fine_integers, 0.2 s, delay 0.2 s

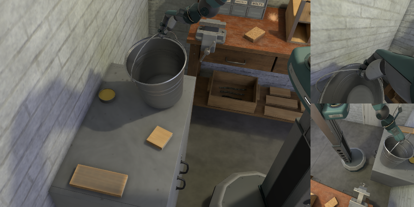R 545 -338 1264, 55 14 -82, 25 -97 0, 0, tips 15 46 122, 21 48 125, 5 45 123. Camera 689 701 2051, -8 -65 -75, -99 11 0
54510,-33831,126425,-29021,-3611,-9136,0,1458,4606,12241,2132,4767,12475,461,4467,12318

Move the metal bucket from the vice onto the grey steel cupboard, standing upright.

49892,-37640,124647,-29406,-2227,-9294,0,1988,7627,10476,1817,2526,11255,518,3359,11609
